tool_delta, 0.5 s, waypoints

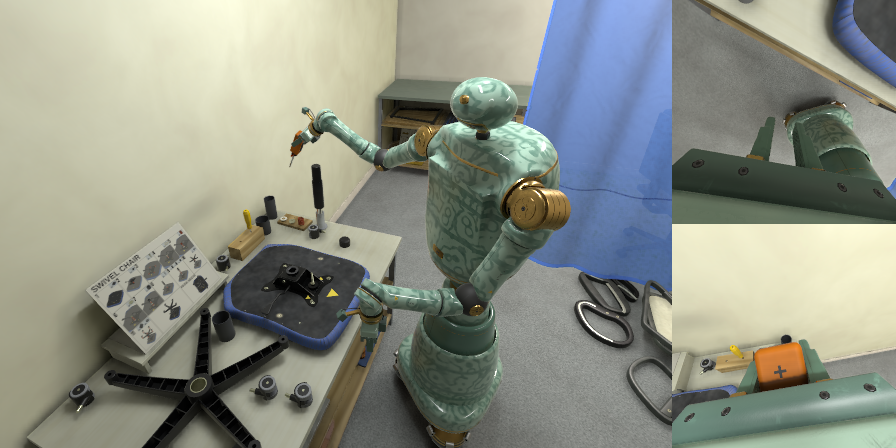R -205 618 1564, -69 58 44, 44 -15 88, 42. L 60 941 716, 0 100 0, 19 0 98, 26. Base. Camera 1745, -3 57 82, 100 5 0

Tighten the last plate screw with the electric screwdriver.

R501501499500500500490 L500501499500501499500 B553523321
